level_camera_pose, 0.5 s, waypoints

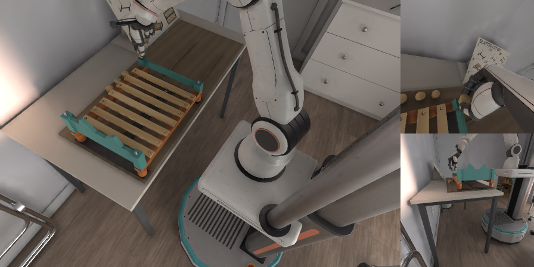R -208 670 845, -1 100 0, -38 0 93, 22, tips 21 44 177, 34 87 178, 9 89 178, -14 60 80, -31 59 72. Base. Camera 1617, 7 84 54, 100 -8 0
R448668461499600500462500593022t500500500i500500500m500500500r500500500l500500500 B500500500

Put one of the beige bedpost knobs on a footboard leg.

R448669461499600499466501594008t501517495i498490497m500492497l501500501
